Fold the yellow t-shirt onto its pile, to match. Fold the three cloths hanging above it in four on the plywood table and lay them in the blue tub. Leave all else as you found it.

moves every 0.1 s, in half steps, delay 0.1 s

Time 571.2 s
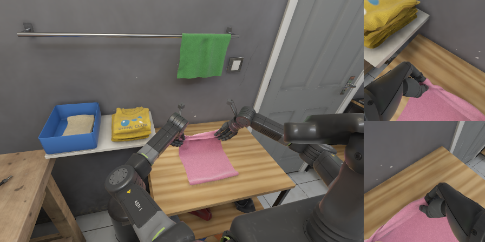C536 R559660442433574502552545573000t516542624i521552626m503546624r487547622l472549609e644627379 L512660430558574534580455461000t513457623i522451625m504450625r487453622l472451609e465629336

R518510455491502494500 L518510457490498500500
R518506455491502494500 L518508455490498500500
R516506454491502494500 L519506453490498500500
R516506454491504494500 L517504452488496500500
R516506454489504494500e515496497 L514504454488496500500e494498497
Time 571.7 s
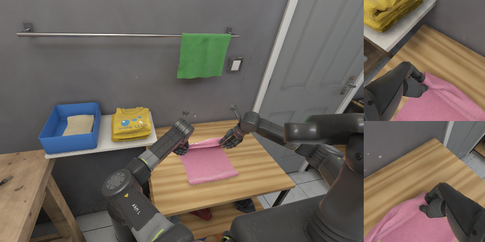C536 R563663431436577498555548568000t516542624i521552626m503546624r487547622l472549609e649628378 L517663420558576529581452465000t513457623i522451625m504450625r487453622l472451609e464630334

R516506454489502494500 L514506454488496500500m501508496e494496497
R514508454487502494500 L514510454486496501500
R512512453487504492500 L512512455484496501500
R512514455485504491500 L512514455482498501500
R514516458483504491500 L512516457482498499500
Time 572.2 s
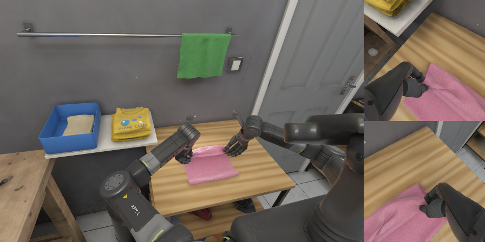C536 R567666418440580492561551561000t516542624i521552626m503546624r487547622l472549609e652628376 L521666407556580521582449476000t513457623i522451625m505450626r487453622l472451609e463631333

R512518457483502491500 L512520457482498499500
R512520457485502491500 L512522457482498501500
R509522459486502489500 L510522457481498503500
R511524459486502489500 L509522459483498503500
R509522459485500491500 L509522459486500501500
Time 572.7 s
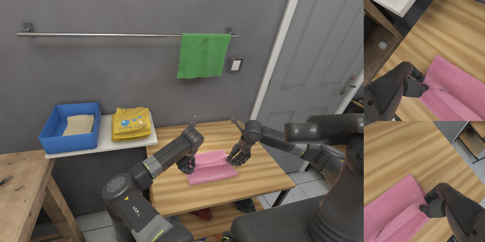C536 R570671408446583483566554553000t516542624i521552626m503546624r487547622l472549609e652630376 L524671397556582510583446485000t513457623i522451625m505450626r487453622l472451609e464633333

R512518457491500494500 L510518457490500500500
R512512457494500497500 L508512457492500499500
R511508463e515500495 L507508463e492504490
R507502475498500500500 L505504474
L500500488
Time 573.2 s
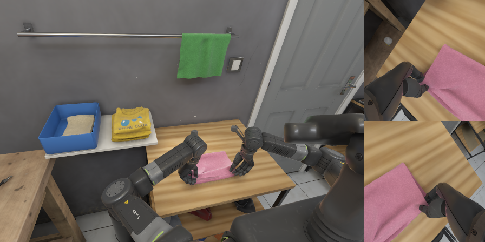C536 R573676397450583477568555548000t516542624i521552626m503546624r487547622l472549609e654632374 L527676385556583503583445490000t513457623i522451625m505450626r487453622l472451609e463636331

hold
hold
hold
Rt502527487i498481492m502495498r500501500l500501500 Lt505475488i497516493m499507496r500499500l500499500
Rt501512494i499493497m501505500r500507500l499507501 Lt504489494i499504497m499498498r500493500l498492501
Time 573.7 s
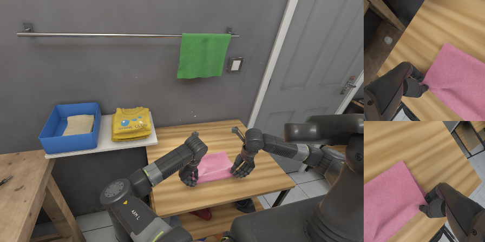C536 R573676396450583476568555548000t516542624i521552626m503546624r487547622l472549609e654632374 L527676385556583503583445490000t513457623i522451625m505450626r487453622l472451609e463637330

Rt499491499i500510500m500516501r499517501l499518501 L498496500t502510500i500487501m499487500r499482501l498480501
Rt499481500i500518500m499520501r500521501l500521500 Lt502520501i499480500m501482501r499479501l501481500
Rt500480500i500519499m500517500r501514500l501514499 Lt504521501i499478499m501485500r501487500l501485499
R500496498t500486501i500514499m500513500r501508499l501507499 Lt501514501m500490500r501492499l502493499
Rt500495500i500505499m500507500r500505499l501504500 Lt500505500i499494500r501495499l500495500
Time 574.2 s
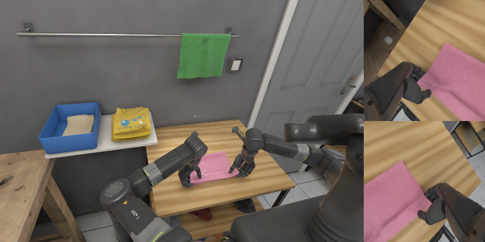C536 R573676396450583477569555548032t515523624i521571626m504568625r488568622l472571609e655632374 L526676385556583503583445490033t515478624i521429625m504431625r488432622l472429609e463636330

Ri500501500 Lt499500500i500499500
Rl500502500 Lt500499500r500498500l500499500
Li500501500
hold
R500496498 L500496498
R502494498 L498496498
R504494501 L494494497
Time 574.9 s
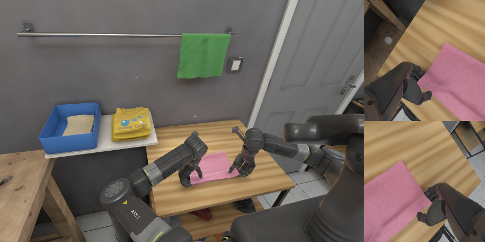C536 R573676396450583477568555548035t515522624i521572626m504571625r487572622l472574609e655632374 L527676385556583503583445490034t515478624i521429625m504429625r488428622l472427609e463636330

R508496501 L491496494
R512496500 L487496494
R518496501 L481496492
R524494504 L477494492
R528490505 L473492491
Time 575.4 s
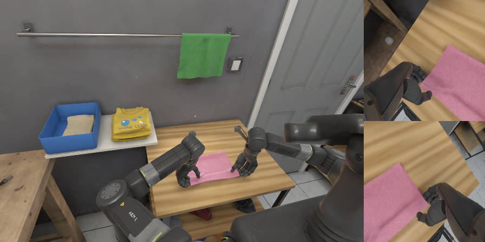C536 R576675397450583477568555548035t515522624i521572626m504571625r487572622l472574609e657631373 L523675384556583503583445490034t515478624i521429625m504429625r488428622l472427609e461636329

R530486505 L469486490
R526484505 L473484493
R516488503 L485488495
hold
hold
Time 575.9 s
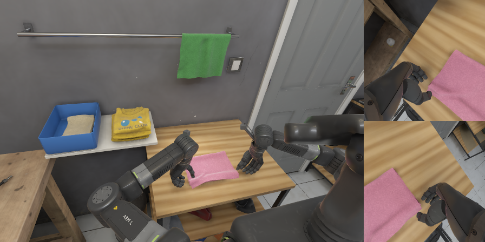C536 R582673399450583477568555548035t515522624i521572626m504572625r487572622l472574609e662629371 L517673382556583503583445490034t515478624i521429625m504429625r488428622l472426609e456634325

hold
hold
hold
L500498500
R500500500
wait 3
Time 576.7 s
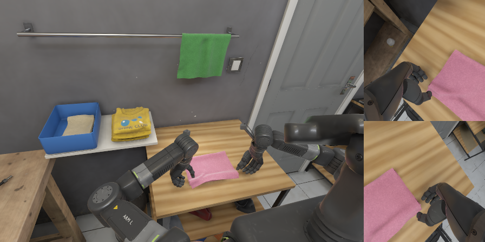C536 R582673399450583477568555548035t515522624i521572626m504572625r487572622l472574609e662629371 L517673383556583503583445490034t515478624i521429625m504429625r488428622l472426609e456634325

R500492502501492496500t500496500i500505500m500505500r500505500l500505500 L496492497499508504500t500505500i500495500m500495500r500495500l500495500
R501486506503484494500t500495500 L494488499499516508500m500494500l500494500e494470509
R502480511504474491500 L490480500498526512500t500505500e492454513
R502476513506466487500r500502500 L486476499499532514500i500498500r500498500e496456513
R501472514507464485500l500501500 L486474498499536516500e496462511
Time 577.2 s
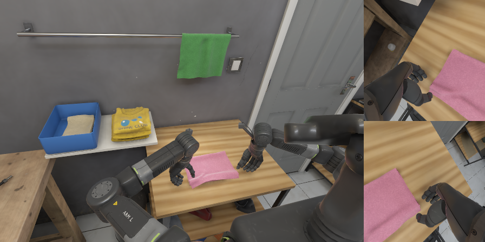C536 R583671400456585473565551556044t515518624i521576626m504576625r487577622l472579609e661627372 L516671382552586497584449481043t515482624i521424625m504423625r488423622l472421609e456629327

R501474514509464485500 L488476498499538516500e496454511
R501478514508464487500 L490476498499538514500e498456510
R500478512508464489500 L492478497501536514500
R498480512510462490500 L494482497503536515500
R496484511510462490500 L496482497506536513500
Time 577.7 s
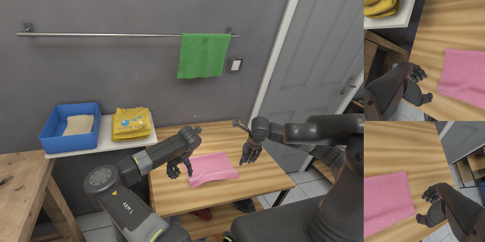C536 R584665404477592467548540578045t515517624i521577626m504576625r487577622l472579609e657622375 L513665382536592482579460454045t515483624i521423625m504423625r488423622l472421609e455619329

R496486511510464492500 L498486498506536511500
R496488511511466494500 L498490498506536509500
R494490511511464496500 L500490498507536507500
R494492511511464496500 L503490496509536506500
R494492511511464498500 L505492497509536506500
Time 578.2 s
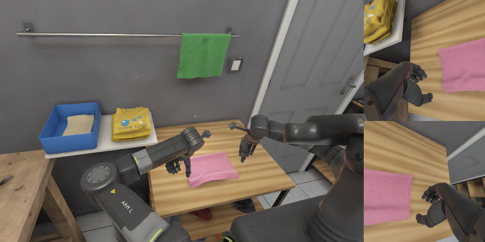C536 R583663408494596471522529593045t515517624i521577626m504576625r487577622l472579609e657620376 L512663382519595478563470428045t515483624i521423625m504423625r488423622l472421609e454616328

R492494509511464498500e509490497 L505494497509536506500
R492494509511462498500 L507496495509536506500
R492494509510464500500 L507496495509534504500
R492494509510464502500 L507496495508536501500
R490494508508464501500 L507494497508536501500
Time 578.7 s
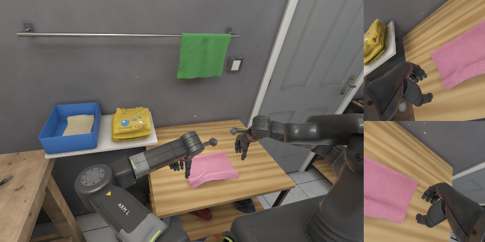C536 R582662411504598480490520597045t515517624i521577626m504576625r487577622l472579609e659618376 L513662381508598481537480410045t515483624i521423625m504423625r488423622l472421609e451615325

R490496510508464501500 L507494497508536501500
R490496510508464501500 L507496495508536501500
R490496508508464501500 L507496495508536501500
R490496508508464503500 L507496497508536499500
R490496510508464503500 L509496497508536499500
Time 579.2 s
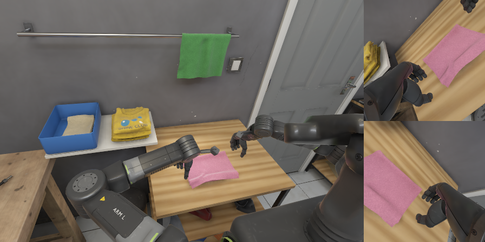C536 R579661415509599490455513589045t515517624i521577626m504576625r487577622l472579609e662618374 L514661381500599487503487401045t515483624i521423625m504423625r488423622l472421609e447616320

R488498510508464503500 L511498498506536499500
R486498512506462503500e502496500 L512498500506536499500
R484498511506464503500 L512500500507536497500
R479498513506464503500 L516500501505538497500
R474502511506462503500 L522500502505538497500
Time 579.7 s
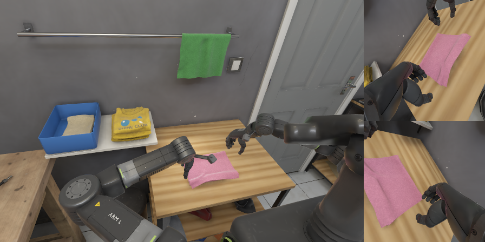C536 R576661418508600497431508572045t515517624i521577626m504576625r487577622l472579609e662618374 L517661381498600493473493404045t515483624i521423625m504423625r488423622l472421609e445617317

R470504511504462503500 L530502505505536497500
R466504510503462505500 L533504506505536497500
R464504510503464505500 L535506506504536499500
R462506509504464503500 L537506507504538499500e514502521
R460508507504462503500 L541508507503538496500e518502524
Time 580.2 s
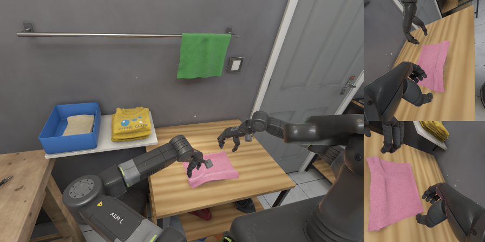C536 R567662422505600503409503542045t515517624i521577626m504576625r487577622l472579609e655621377 L525662383498600498440497420045t515483624i521423625m504423625r488423622l472421609e448619321

R459508505504462503500 L541508509503536496500
R459510501504464503500 L541510507503536496500
R460512499504464503500 L543512508502538498500
R458516496502462502500 L545516510502538498500
R454520494502462502500 L548522513500536498500
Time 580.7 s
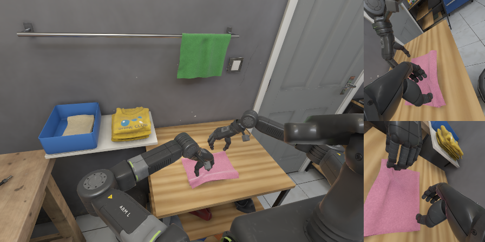C536 R557665423502600507401501513045t515517624i521577626m504576625r487577622l472579609e646623380 L535665386500600500418500442045t515483624i521423625m504423625r488423622l472421609e453621326

R451528491502462502500 L550528515500536498500
R451534489502464502500 L552534516500536498500
R459530489502472502500 L544530514502530498500
R469522490502480502500 L535522510502522498500
R485510493502488502500 L518510503
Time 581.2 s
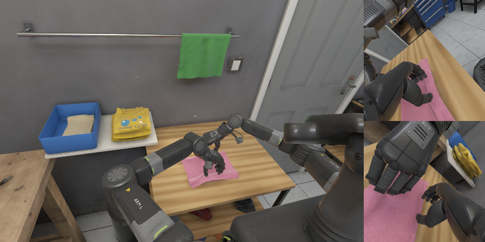C536 R544673422497600507402499481045t515517624i521577626m504576625r487577622l472579609e632628381 L548673390501600500404501471045t515483624i521423625m504423625r488423622l472421609e464627336

L506502499500504500500
hold
hold
R500498500
hold
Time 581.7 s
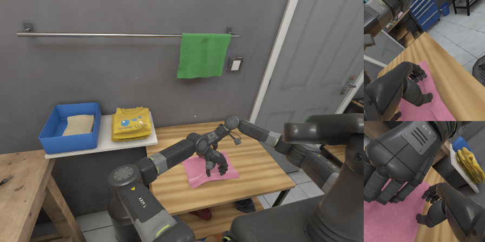C536 R542674421496600508403498475045t515517624i521577626m504576625r487577622l472579609e629629381 L550674391502600500403502476045t515483624i521423625m504423625r488423622l472421609e467628337

R500500498 L498500500
R500504498 L498504502
R500512498e498498502 L500512502
R500518498e498502500 L500518502
R500518498 L500520500
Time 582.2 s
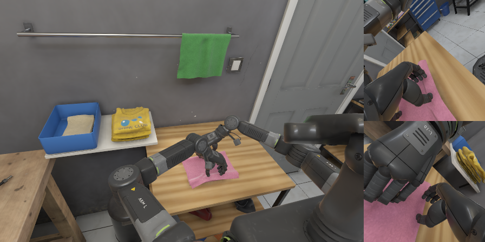C536 R542677421496600508403498476045t515517624i521577626m504576625r487577622l472579609e629629381 L550676391502600500403501476045t515483624i521423625m504423625r488423622l472421609e467629337

R500514498 L500514498
R500506498 L500508498
R500502498
hold
hold
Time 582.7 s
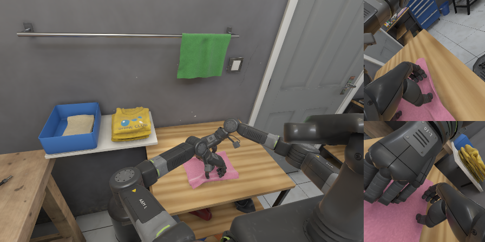C536 R542680421496600508403498476045t515517624i521577626m504576625r487577622l472579609e629631381 L550680392502600500403502476045t515483624i521423625m504423625r488423622l472421609e467630337

hold
R500500498 L500500498
R500502498 L500502498
R500504498 L500504498
L500504498
R500500498 L500504498
hold
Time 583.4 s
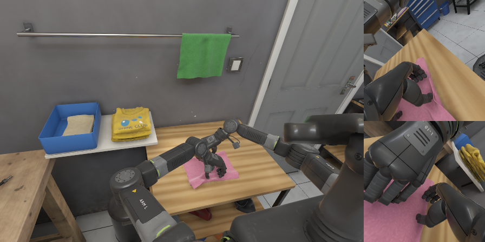C536 R542681421496600508403498476045t515517624i521577626m504576625r487577622l472579609e629631381 L550680392501600500403501476045t515483624i521423625m504423625r488423622l472421609e468631337

hold
R500500498
R500502498
Rt500500501
Lt500500501
R500504500
R500504500
hold
R500504498500500500500 Lt501500500
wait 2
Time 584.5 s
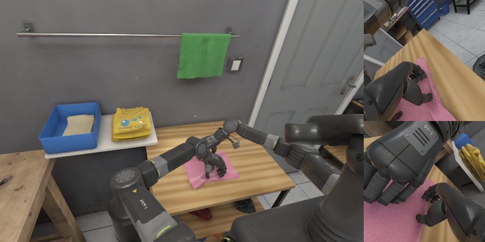C536 R542680421496600508403499476045t515517625i521577626m504576625r487577622l472579609e628631381 L550680392501600500403501476045t515483625i521423625m504423625r488423622l472421609e468631337

Rt500504500i500497500m500497500r500497500l500498500 Lt500496500i500502500m500503500r500503500l500502500
Rt500506500i500495500m500495500r500495500l500496500 Lt500494500i500505500m500505500r500505500l500504500
Ri500495500r500495500l500496500 Lm500505500r500505500l500504500
R500502498t500506499i500495500m500495500r500495500l500496500 Lt500494500i500504500m500505500r500505500l500504500
Rt500506499i500494500m500495500r500495500l500495500 Lt500494500i500504500m500505500r500505500l500504500
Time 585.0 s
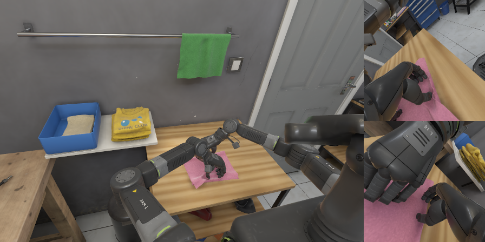C536 R542680421497600508403499476036t515520625i521571626m504571625r487572622l472575609e629631381 L550680392501600500403501476036t515479625i521428625m504428625r488428622l472425609e468631337

Rt500506500i500494500m500495500r500495500 Lt500494500i500504500m500505500r500505500l500505500
Ri500494500m500495500r500495500l500495500 Lt500494499i500505500m500505500r500505500l500505500
R500502498t501505500i500494500m500495500r500495500l500495500 Lt500493499i500505500m500505500r500505500l500505500
R500504498t501506500i500494500m500495500r500495500l500495500 Lt500494500i500505500m500505500r500505500l500505500
Rt501507500i500494500m500495500r500495500l500494500 Li500505500m500505500r500505500l500506500
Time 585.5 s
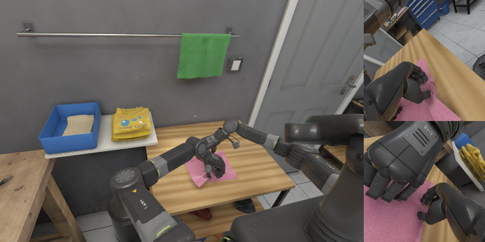C536 R542680421496600508403499476022t515526625i521562626m504563625r487564622l472567609e629631381 L550680392501600500403501476022t515472624i521434625m504436625r488436622l472433609e468631337

Rt500506500i500494500m500495500r500495500l500494500 L498504498t500495500i500505500m500505500r500505500l501506500
Rt500507499i500493499m500495500r500495500l500494500 Lt500494500i500505500m500505500r500505500l501506500
Rt501507499i500493499m500495500r500495500l500494500 Lt500493500i500505500m500506500r500505500l500506500
R500502498t501507500i500494500m500495500r500495500l500494500 Lt500493500i500505500m500506500r500505500l500506500
R500502498i500495500m500495500r500495500l500494500 Lt501492499i500506500m500506500r500505500l500506500
